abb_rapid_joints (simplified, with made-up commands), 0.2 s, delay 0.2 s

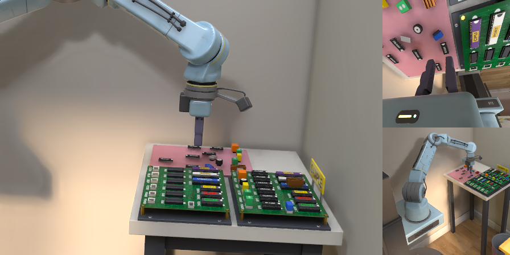R joints -38 64 -51 76 31 74 142, 668 138 69, 0 0 -100, -3 -100 0, 21. Torso joints 420. Camera 630 -1143 416, 2 97 -24, 100 0 6
MoveAbsJ [-38.0,64.2,-50.5,76.2,30.6,74.1,141.9], v10, fine, tool0;
g_MoveTo 21.4;
Set_torso [420.3];

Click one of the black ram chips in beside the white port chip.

MoveAbsJ [-42.9,67.6,-50.5,72.5,32.2,74.6,149.1], v150, fine, tool0;
